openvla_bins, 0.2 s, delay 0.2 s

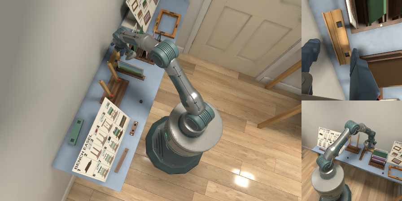R -200 -318 1616, -11 24 96, 65 75 -11, 78. Base. Camera 1525, 9 -33 -94

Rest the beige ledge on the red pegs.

128 125 132 125 122 100 222 128 128 128
